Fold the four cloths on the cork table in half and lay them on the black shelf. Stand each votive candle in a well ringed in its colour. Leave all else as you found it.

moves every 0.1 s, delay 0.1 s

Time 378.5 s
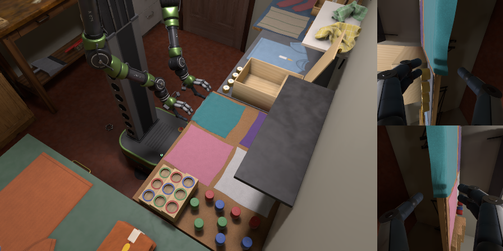C554 R497772469581531451527405485068t500457646i512542647m488542647e408673471 L523772511582530452475595516070t500544645i512456647m488457647e477673588

R506501495492500486500 L505501497491500486500
R507502495492500487500 L506502496492500487500
R507503495494500489500 L506503496493500489500
R507503496495500491500 L506503497494500491500
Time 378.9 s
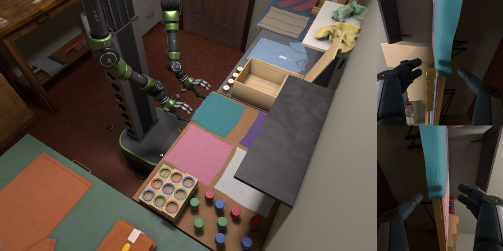C554 R498771468585513449511401494069t500456646i512543647m488542647e415674473 L524771511585513449490599507070t500544645i512456647m488457647e479674581

R505503497497500494500
L503502498498500497500
hold
hold
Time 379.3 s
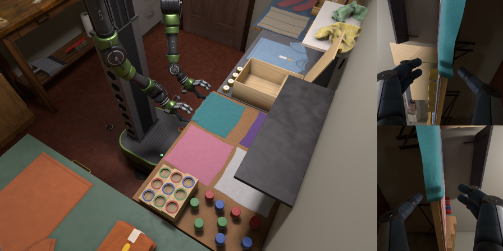C554 R499771467585505448505400498069t500456646i512543647m488542647e422674476 L525771510586505449496600503070t500544645i512456647m488457647e479674574

hold
R502503499501500501500 L502504499501500502500
R502503499502500503500 L502504499502500504500
R501504500504500506500 L501504500504500506500
R500504501505500509500 L500504500505500509500
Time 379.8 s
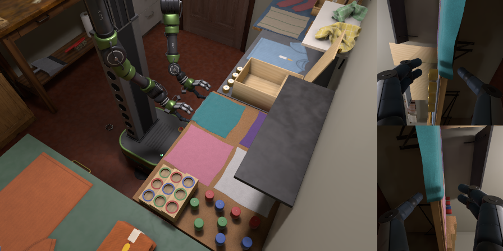C554 R499771467585506448506400497069t500456646i512543647m488542647e421674476 L525771510586506449495600504070t500544645i512456647m488457647e479674575

R500504501507500511500 L500505500506500511500
R501504501507499512500 L500505499507500512500
R502504500508499512500 L500505498508500512500
R502504500508499512500 L501505498508500513500
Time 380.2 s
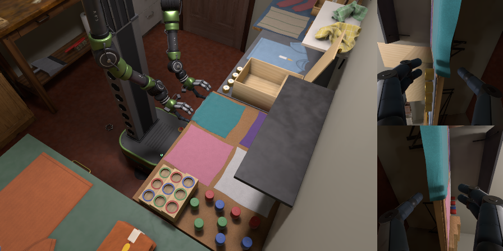C554 R499772468584519449516402490069t500456646i512543647m488542647e414674473 L524772510585519450484598510070t500544645i512456647m488457647e478674582

R503504499508500512500 L502505498508500513500
R503504499508500513500 L503504498507501513500
R503505498508500513500 L503504498508501513500
R503505498508500513500 L503505498508501513500
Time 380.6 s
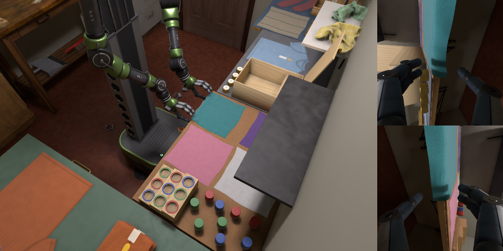C554 R499773468581534452529406482069t500456646i512543647m488542647e410673472 L524773510581534452471594518070t500544645i512456647m488457647e477673586

R503506498507499512500 L503506498508500513500
R503507498507499512500 L503507498507500512500
R502511499506499510500 L502510499506500510500
R502513499505500507500 L501513499504500508500
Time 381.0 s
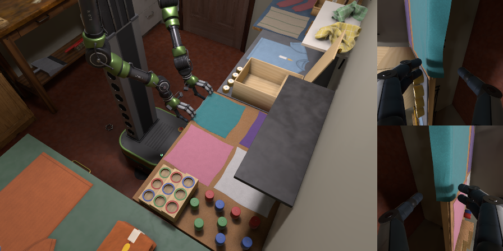C554 R499774468575549455542413475069t500456646i512543647m488542647e408673473 L525775510575549456458587525070t500544645i512456647m488457647e475673587

R501511500503500504500
hold
R501504499
R501503498500500501500 Li500501500
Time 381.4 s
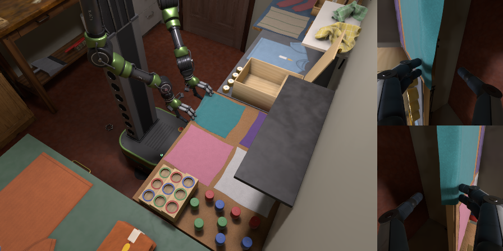C554 R500777468572555458547417471070t500456646i512544646m488544647e410673474 L524777510572555458452583528071t500544645i512456647m488456646e475673584

R502503498 Lm500502500
Li500502500
Ri500498500m500498500
Lm500503500
L502504499i500503500
R501505499m500498500
R501506499i500497500
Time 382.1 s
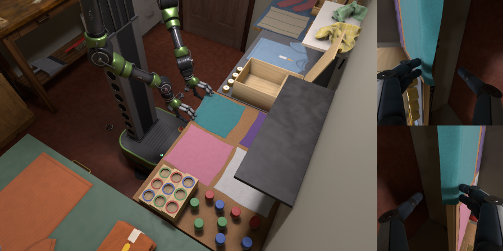C554 R499777468572555457547417471070t500456646i512544646m488544647e410673474 L524777510572555457452583528071t500544645i512456647m488456646e475673584

Rm500497500 Lm500504500
R502506498 L502504500i500504500
Rm500495500
Ri500494501 Lm500505500
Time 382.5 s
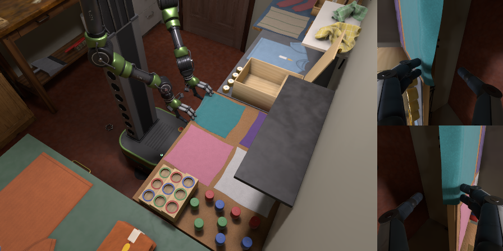C554 R499778468572555457547416472072t500456646i512546646m488546646e411673474 L524777510572555457452583528071t500544645i512456647m488455646e475673584

Rm500494500 Li500505499
Ri500493501m500493500
Ri500492501 Li500505500m500506501
Rm500492501 Li500506500
R503504498i500491501
R504504497m500491501 Lm500507500
R505504496i500491500m500491500
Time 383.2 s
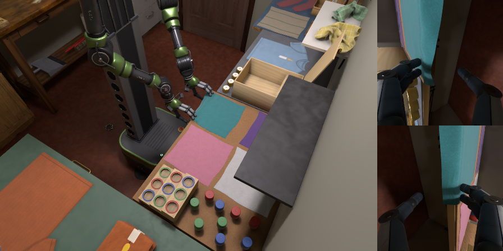C554 R499778468572554457547416472072t500456646i512545647m488545647e411673475 L524777510572555457452583528071t500544645i512456646m488456647e475673584

R506505496i500491500m500491500 Li500506500
R506505496i500491500 Lm500507500
R506505496m500492500
R507505495 Li500506500
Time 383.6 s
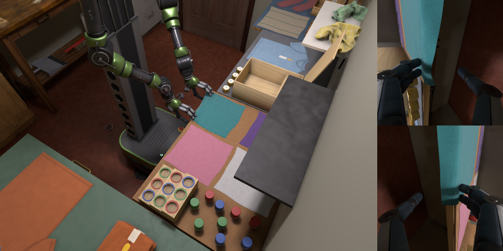C554 R500777468572554457546416472069t500456646i512543646m488543646e411673475 L524777510572555457452584528071t500544645i512456646m488456647e475673584

R508504495
R508504495i500493501 Lm500508499
R507505495m500495501 Li500507500
Ri500495502
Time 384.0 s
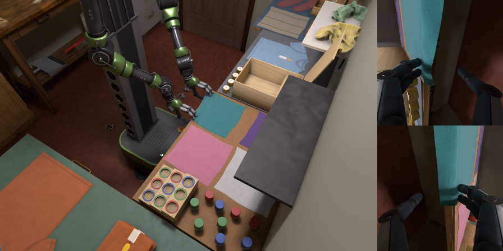C554 R501777467572554457546416472067t500456646i512541646m488540646e411674475 L524777510572555457452584528070t500544645i512457646m488456647e475673584

Rm500497501
R505506496i500496501
Ri500496501m500497501 Lm500508500
Rm500498501
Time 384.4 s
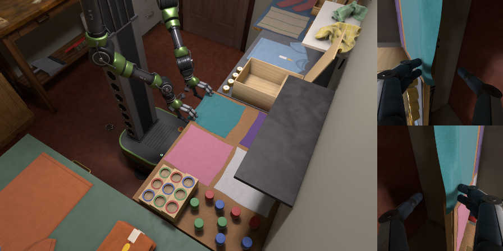C554 R501777467572554457546416472068t500456646i512541647m488541646e412674475 L524777510572555457452584528070t500544645i512457646m488456646e475673584

Ri500497501
hold
Ri500497500m500498500 Lm500509500
hold
R503504497t500506500i500499500m500493500 L502504500t500494500i500503500m500503500
R503502497t500512500i500499500m500488500 L502503499t500488500i500501500m500501500
R504501497t500512500i500500499m500488500 L503501499t500488500m500501500
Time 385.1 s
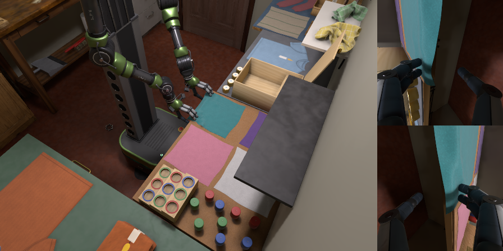C554 R502777467572554457547416472068t500457646i512542647m488542647e412674475 L524777510572555457453584528069t500543645i512457646m488457647e475673584

R504499497t500512500i500500499m500501500 L504499498t500488500i500501500m500501500
R503499497t500505500i500499500m500499500 L505498498t500492500
R503499497t500506498i500493500m500494499 L504498498t500493499i500508500m500508500
R503498498t500505498i500491500m500491499 L504498498t500496500i500505500m500505500
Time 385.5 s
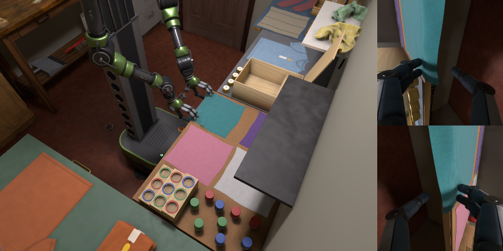C554 R502776466572555457547417472053t500471646i512542646m488539647e411674475 L525777509571556457452583528055t500529645i512457646m488457647e474673585

R502498498t500505500i500496500m500496500 L503498498t500496500i500512500m500512500
R502498499i500491500m500490500 L503499498i500512500m500512500
R502499498i500489500m500489500 L503499498i500512500m500512500
R503499498i500488500m500489500 L503499499i500508500
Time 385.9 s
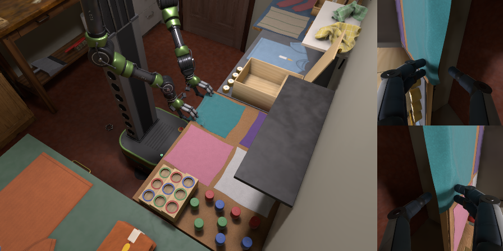C554 R503775466571556458548417471041t500476645i512535646m488533646e411673475 L526775509571556458452583528041t500524645i512466647m488466647e474673585

R502499498t500507498i500496499m500495499 L503499499t500489497i500508498m500508498
R502500498t500501500i500499500m500499500 L503500499t500500501i500505499m500505499
R502500498t500501500i500499500m500498500 L504500499t500502501i500506500m500506500
R502499498t500507498i500492499m500492499 L503500499
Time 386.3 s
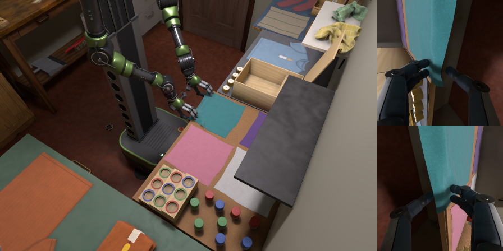C554 R503774466572556458548417471030t500480644i512527646m488527646e410673475 L526774508571556457452583528029t500518644i512472646m488472646e474673585

Rt500498500i500496500m500496500 L503500499t500503500m500505500
Rt500502500i500498500 Li500504500
Rt500494502i500500501 Lm500504499
Rm500499500 Li500503499m500504499
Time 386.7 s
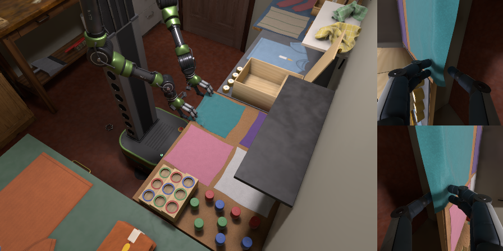C554 R503773466571556458548417471026t500480645i512523646m488523646e410673475 L527773508571556457452583528031t500524645i512476647m488475647e474673586

Li500503499
Ri500499500 Li500503499m500504499
hold
Rt500506500i500495500m500495500 Lt500495500i500506500m500506500
R500501500 L501501500i500505500m500505500
R499500501t500506500i500494500 L501500500i500505500m500505500
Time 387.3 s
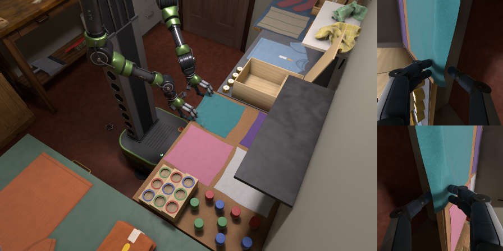C554 R503773466572556458548417471028t500477646i512523647m488523646e410673475 L527773508571556457452583528030t500523645i512477647m488476647e474673586

R499500501t500506500i500494500m500494500 L501500500t500495500i500506499m500507499
R498499501t500506500i500493500m500494500 L501499500t500495500i500507499
R498499501t500506500i500493499m500494500 L500499501t500495500m500506499
R498499501t500506500i500492499m500493500 L500498501t500495500i500506499m500506499
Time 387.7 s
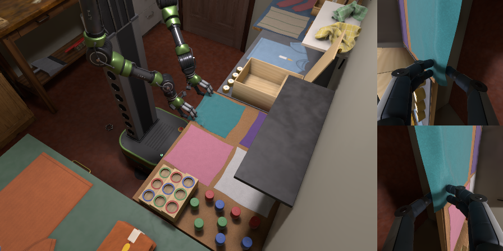C554 R503772466572555458548417471017t500485646i512519648m488519647e409673475 L527772508571556458452583528019t500517645i512480647m488480647e473673586

R498499501t500506500i500492499m500493499 L500498500t500495500i500506500m500506500
R499499500t500506500i500493499m500493499 L501498500t500495500i500505500m500505500
R498499500t500506500i500493499m500492499 L501498500t500495500i500505500m500505500
R499500500t500506499i500492499m500493499 L501499500t500495500i500506500m500505500
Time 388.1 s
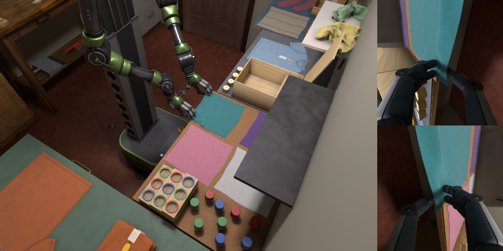C554 R502771467572555458548417471004t500492646i512513648m488513647e407673475 L526771509571556458452583528008t500511645i512486647m488486647e473673587

Rt500505499i500493499m500493499 Lt500495500i500506500m500505500
Ri500492499m500492499 Lt500495500i500506500m500505500
Ri500496499 Lt500495500i500507499m500506500
Rt500506497i500492497m500494497 Lt500494499i500508498m500507499
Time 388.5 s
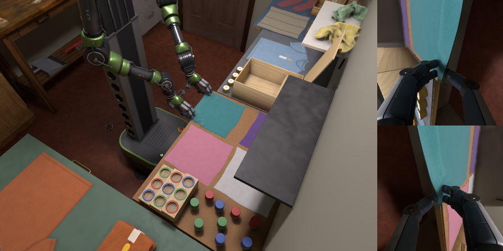C554 R502770467572555458548417471000t500495646i512510648m488510648e406673474 L526770509571556458452583528000t500507646i512490648m488490647e473673588

Rt500516492i500485493m500486493 Lt500497499i500504498m500508499
Rt500524486i500478489m500479489 Lt500493497i500508497m500506497
R500503499t500526483i500476487m500477488 Lt500484491i500515493m500514493
Rt500523485i500477488m500478489 Lt500475485i500522489m500520489
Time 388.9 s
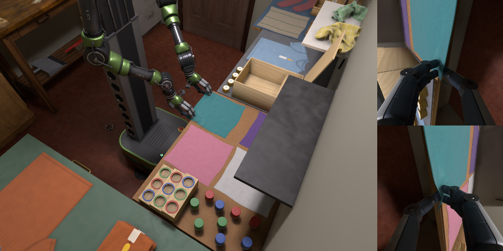C554 R502770467572555458547417471000t500497645i512509648m488509647e406673474 L526770509572555457452583528000t500506647i512490648m488492648e473673588

Rt500519489i500480491m500482492 Lt500473483i500525488m500523488
Rt500517490i500482492m500483492 Lm500522489
Rt500518489
Rt500519489i500481491m500482492
R500502499t500520488m500481491 L501502500
R500498498i500480490 L501499500
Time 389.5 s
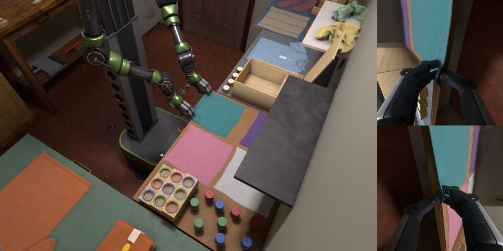C554 R502770467572555458547417471000t500498645i512509648m488509647e406673474 L526770508572555457452583528000t500503645i512491648m488493647e473673588

R500493497500500500500t500521487i500479490m500480491 L502494499
R501487496499500499500t500522486i500479489m500480490 L502488497500501499500
R502482495i500478489m500479490 L503482496
R504477494499500499500t500523485m500479489 L504477495500501498500
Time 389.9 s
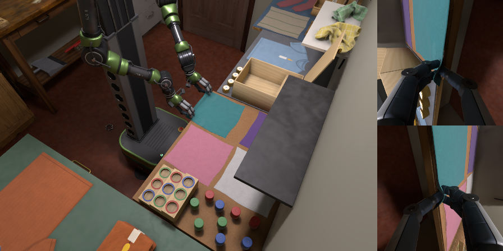C554 R501767467572555457547416472000t500498645i512508647m488508647e404672474 L526767508571555457452583528000t500503645i512492647m488493647e472672589

R506473493499500498500 L507473495499500498500
R509469492 L510469493499500498500
R512466491499500498500 L514466492499500498500
R517462489498500498500 L518462490499500498500
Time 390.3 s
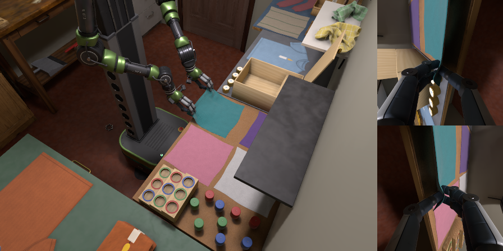C554 R503757465573553457546415473000t500498645i512508647m488508647e400671474 L528757506572553456454585528000t500503645i512493647m488493647e471672592

R521460486 L522460487499500498500
R526458484498500498500 L526458485499500497500
R528457482 L528457483
R529457482499501498500 L529457483499500497500
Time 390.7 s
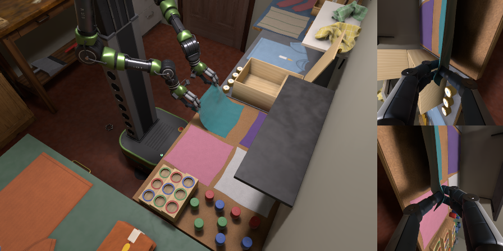C554 R510743461574551456544414474000t500498645i512508647m488508647e399671476 L535743502573551455456586527000t500503645i512493647m488493647e469671593

R529457482499501498500 L529457483
R528457483498500497500 L529458483499499497500
R528457482498500497500 L529457483498499497500
R528458482498500497500 L529458483
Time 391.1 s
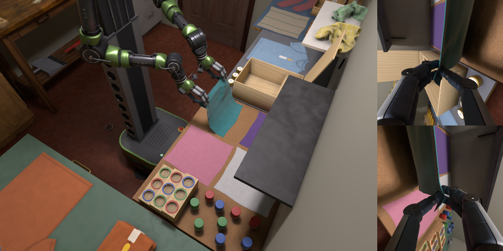C554 R519729455575549455542413475000t500498645i512508647m488508647e403672477 L544729497575549455459587526000t500503645i512493647m488493647e469672588

R529459482498500497500 L529458483498500497500
R529459482 L529459482
R530459482498500498500 L529459482499500497500
R529459482498500498500 L530459482499500497500
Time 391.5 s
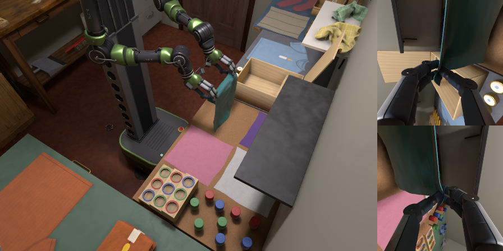C554 R528714450577546455539411477000t500498645i512508647m488508647e409673478 L553714492576546454461589524000t500503645i512493647m488493647e472673582

R529459482498501497500 L530459482498500497500
R529458483498500497500 L529458483
R528458483498500497500 L528458483498500497500
R527457483498500497500 L527457484498499497500
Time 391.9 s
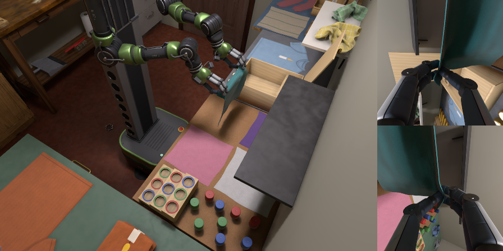C554 R537700444578543454537409478000t500498645i512508647m488508647e419674477 L562700486577543453464590522000t500503645i512493647m488493647e477674575

R526457484498500497500 L527457484498499496500
R526456484498500497500 L526456484498500496500
R525456484498500496500 L525456485498500496500
R525455485498500496500 L525455485498500496500
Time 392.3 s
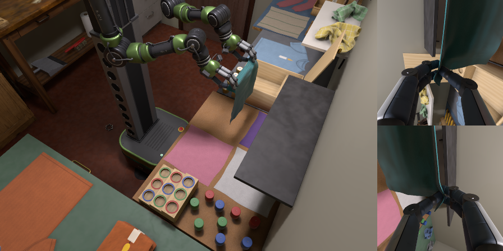C554 R545685439579539453533408480000t500498645i512508647m488508647e429674476 L570685481579538452467592520000t500503645i512493647m488493647e483674567

R524455485498501496500 L524455485498500496500
R524455485497501496500 L524455485498500496500
R524455485497500496500 L524455485498500496500
R525455485497500496500 L525455485498500496500
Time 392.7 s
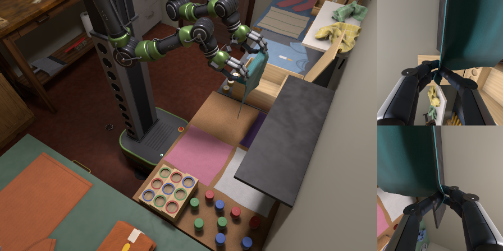C554 R553670435581534452529406483000t500498645i512508647m488508647e439673473 L578670477581534451471594518000t500503645i512493647m488493647e491673558

R525455485498500496500 L525455485498500496500
R525456485498500496500 L525456485498500497500
R525458485498500497500 L525458485497500497500
R525461485498500497500 L525461485498500497500
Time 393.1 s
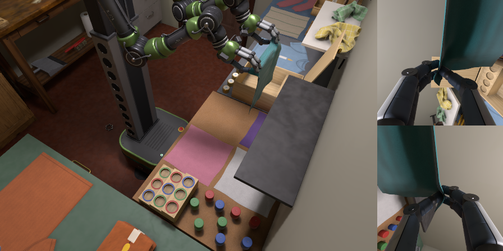C554 R560655430582529451525404485000t500498645i512508647m488508647e451670470 L586655472582530451475596516000t500503645i512493647m488493647e499670550

R524464486498500497500 L524464486498500497500
R522468487 L522468487498499497500
R519472488498500498500 L520472488
R517476490499500498500 L517476489499500498500
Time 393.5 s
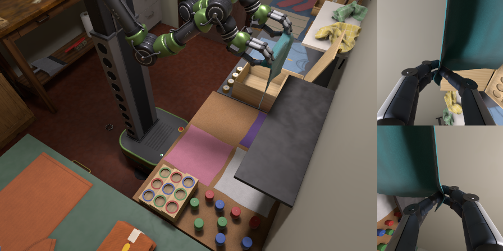C554 R568642426583526450522403487000t500498645i512508647m488508647e462665467 L593642468583526450478597513000t500503645i512493647m488493647e507665542

R515480491499500498500 L515480491499500498500
R513484492 L512484493
R510488494499500499500 L510489494
R507494496 L507494496
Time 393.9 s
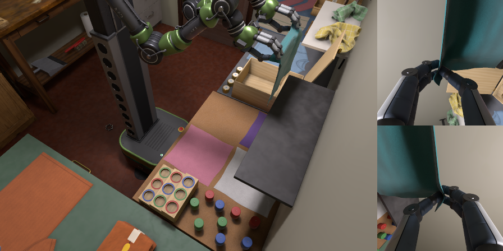C554 R572635423583524450520403488000t500498645i512508647m488508647e468662464 L597635465583524450480597512000t500503645i512493647m488493647e512662537

hold
hold
hold
hold
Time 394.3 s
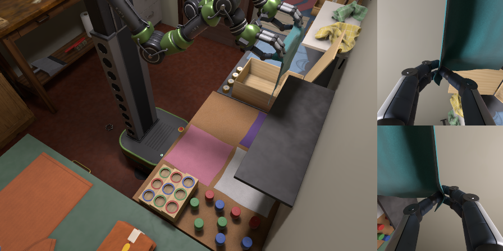C554 R573634423583523450520403488000t500498645i512508647m488508647e470661464 L598634465583523450480597512000t500503645i512493647m488493647e513661536

hold
hold
hold
hold
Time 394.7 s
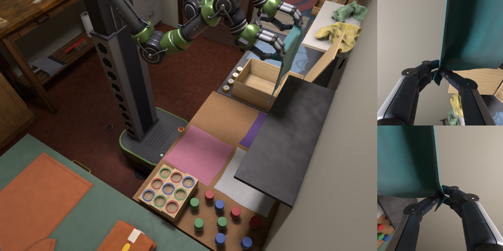C554 R573634423583523450520403488000t500498645i512508647m488508647e470661464 L598634465583523450480597512000t500503645i512493647m488493647e513661536

hold
hold
hold
hold
hold
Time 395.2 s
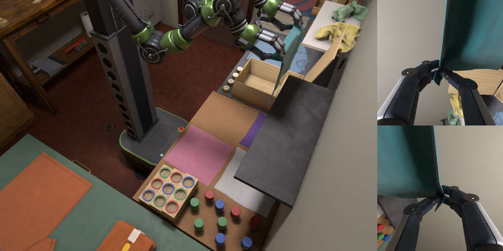C554 R573634423583523450520403488000t500498645i512508647m488508647e470661464 L598634465583523450480597512000t500503645i512493647m488493647e513661536

R503504498 L503504497
R505506497 L505506496
R507509495 L507509495
R510512494 L509511494
R512514493 L512514492
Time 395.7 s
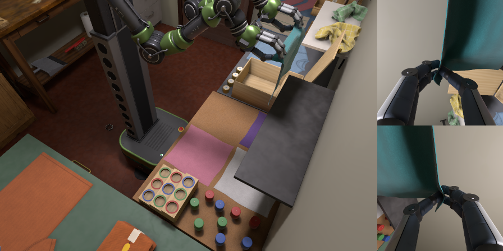C554 R573635422583523450520403488000t500498645i512508647m488508647e470661464 L599635464583523450480597512000t500503645i512493647m488493647e513661536

R515516492 L514516491
R517518490501500501500 L517518489
R519519489 L519519488500500501500
R521518487 L521518487501500501500
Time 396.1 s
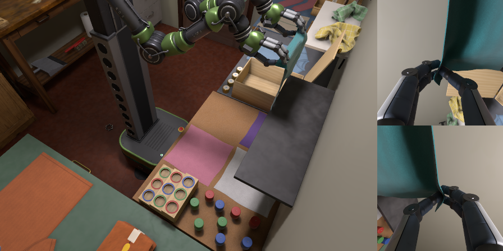C554 R577639420583523450520403488000t500498645i512508647m488508647e470660463 L602639462583523450480597512000t500503645i512493647m488493647e514660536

R523517487 L522518487
R523517486501500501500 L523517486501500501500
R523518486501500502500 L523517486
R522518487 L522517486501500502500
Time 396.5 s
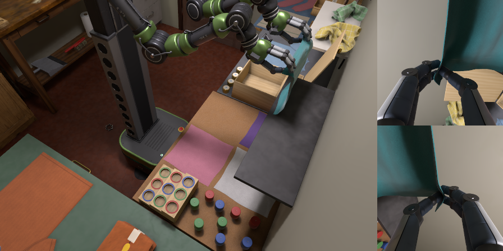C554 R584645416583524450521403487000t500498645i512508647m488508647e473658461 L609645458583525450479597513000t500503645i512493647m488493647e517658534

R522519487 L521519487
R521520488501499502500 L521520487
R520521488 L520522488501500501500
R520522488 L520522488501500502500
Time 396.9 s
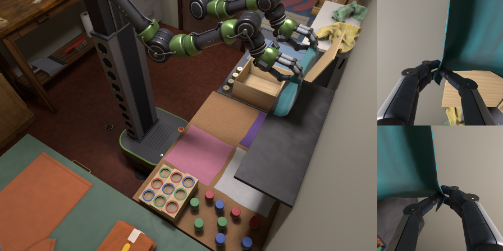C554 R590650413583526450522404486000t500498645i512508647m488508647e477655459 L615650454583526451478596514000t500503645i512493647m488493647e520655532

R520523488501500501500 L520523488
R520523488501500501500 L520523488
R520523488501500502500 L520523487501500501500
R520523488 L520523488501500502500
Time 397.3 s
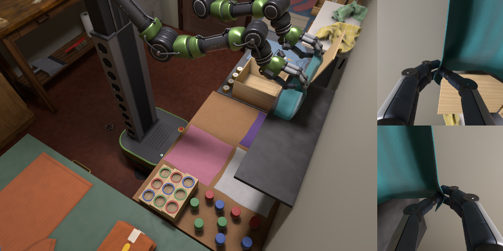C554 R596657409583528451524404485000t500498645i512508647m488508647e480652458 L621657451582528451476596514000t500503645i512493647m488493647e524652530

R520523488501500502500 L520523487
R520523488501500502500 L520523488501500502500
R520523488501500502500 L520523487501500502500
R521523488501500502500 L520523487
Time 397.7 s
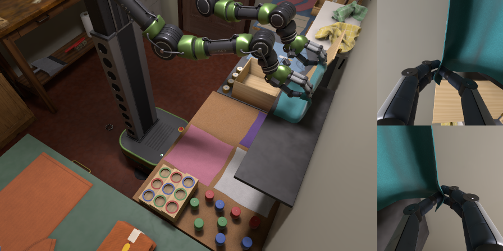C554 R602663406582530451526405485000t500498645i512508647m488508647e484648455 L627663447582530451474595515000t500503645i512493647m488493647e527648527

R521523488 L520523487501500502500
R520522488501500502500 L519522487
R519521489 L519521488501500502500
R518518490 L517518489
